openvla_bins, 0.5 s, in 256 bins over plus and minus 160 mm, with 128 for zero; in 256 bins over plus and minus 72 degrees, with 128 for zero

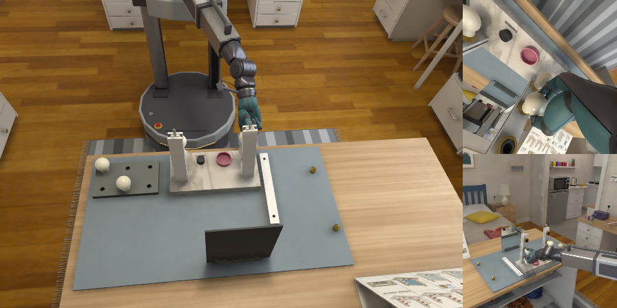R 57 -52 1017, 15 78 -60, 3 60 80, 26, tips 13 25 121, 22 71 122, 5 61 121, -8 29 64, -17 31 56. Base. Camera 973, 5 -56 -83

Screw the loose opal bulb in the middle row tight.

128 128 128 128 128 128 79 120 106 136 129 139 130 128 138 133 128 128 129 128 128 127 128 128 128
